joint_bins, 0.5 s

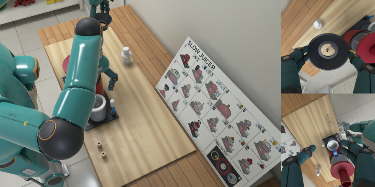R joints 104 83 -68 119 -63 98 83, 350 -240 325, -2 1 -100, -94 35 3, 65, tips 0 -42 145, 12 41 147, -12 41 147. L joints 108 51 -74 83 -74 98 -79, 500 129 313, 1 1 -100, -71 -71 -1, 97, tips 0 59 146, 12 -55 147, -12 -55 147. Torso joints 483. Base. Camera 217 -823 1007, 28 56 -78, 89 -45 0

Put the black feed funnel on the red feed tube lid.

128 128 128 128 128 128 128 134 128 128 128 128 128 128 128 128 128 153 117 135 158 153 133 181 166 128 128 128 128 128 128 128 128 128 128 128 128 128
